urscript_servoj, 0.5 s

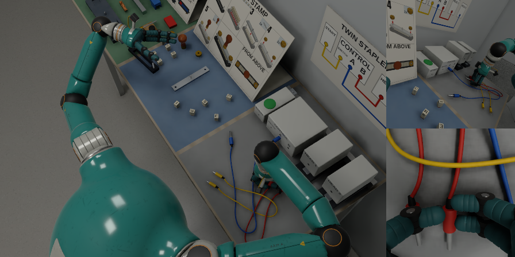R joints 116 64 -81 120 -90 89 147, 455 -153 5, 5 -14 -99, -41 90 -15, 6, tips 0 -14 129, 12 8 130, -12 11 131. L joints 29 63 46 100 -47 79 -112, 463 375 252, 45 -89 -7, -81 -44 39, 126, tips 0 75 145, 12 -74 147, -12 -74 147. Torso joints 338. Base. Camera 16 -400 1310, 26 40 -88, 76 -65 -7
servoj([2.0299, 1.1230, -1.4190, 2.0898, -1.5792, 1.5556, 2.5664]) # right
rq_move(242) # right
set_thumb([0.000, -0.014, 0.129]) # right
set_index([0.012, 0.008, 0.130]) # right
set_middle([-0.012, 0.011, 0.131]) # right
servoj([0.5094, 1.0955, 0.8065, 1.7421, -0.8290, 1.3761, -1.9598]) # left
rq_move(0) # left
set_thumb([0.000, 0.075, 0.145]) # left
set_index([0.012, -0.074, 0.147]) # left
set_middle([-0.012, -0.074, 0.147]) # left
set_torso([0.338])
set_base([0.000, 0.000, 0.0000])

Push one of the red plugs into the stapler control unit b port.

servoj([2.0604, 1.1356, -1.3908, 2.0889, -1.5338, 1.5863, 2.5577]) # right
rq_move(255) # right
set_thumb([0.000, -0.009, 0.127]) # right
set_index([0.012, 0.005, 0.129]) # right
set_middle([-0.012, 0.007, 0.129]) # right
set_base([0.000, 0.000, 0.0001])
